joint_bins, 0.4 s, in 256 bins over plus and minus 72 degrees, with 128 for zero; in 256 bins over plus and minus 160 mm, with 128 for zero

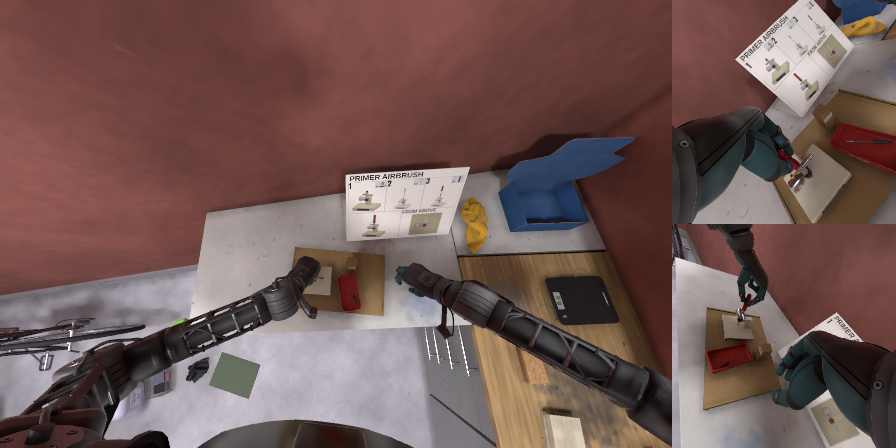R joints 19 70 -67 124 34 -31 16, 334 -191 229, 0 1 -100, 64 77 1, 22, tips 15 29 125, 24 65 126, 6 65 125, -10 41 66. L joints 2 39 -58 114 -8 -56 56, 342 98 159, 0 0 -100, -96 28 0, 5, tips 14 -37 124, 24 -56 125, 6 -58 125, -10 -40 59. Torso joints 732. Base. Head 6 69. Camera 216 6 971, 36 4 -93, 11 -99 0

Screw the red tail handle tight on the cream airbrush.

128 128 128 128 128 128 128 58 128 128 128 128 128 128 128 128 128 128 128 128 170 143 92 119 195 166 53 0 128 128 128 128 128 128 128 128 128 128 127 126 128 128 128 128 128 128
